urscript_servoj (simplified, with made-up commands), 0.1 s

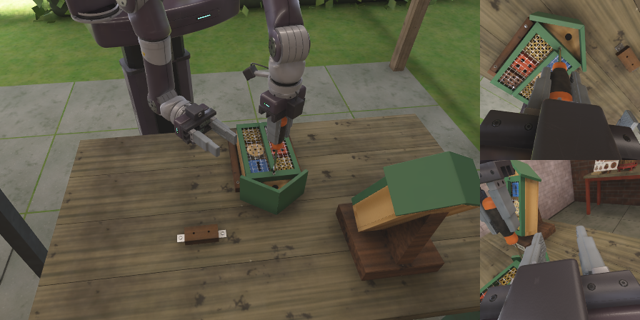R joints -15 41 81 62 0 -91 0, 506 -70 219, 96 26 -5, 26 -97 0, 46. L joints -15 52 20 61 0 47 26, 551 53 226, -1 0 -100, 18 -98 0, 27. Torso joints 872. Base. Camera 1026 -342 763, -60 36 -71, 52 86 0
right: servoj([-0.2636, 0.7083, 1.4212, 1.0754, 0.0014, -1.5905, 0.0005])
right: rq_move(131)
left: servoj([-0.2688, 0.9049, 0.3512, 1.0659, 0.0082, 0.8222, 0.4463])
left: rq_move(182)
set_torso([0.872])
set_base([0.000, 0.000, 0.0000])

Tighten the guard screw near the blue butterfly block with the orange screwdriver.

left: servoj([-0.2704, 0.9154, 0.3480, 1.0557, 0.0083, 0.8292, -0.0437])
left: rq_move(208)
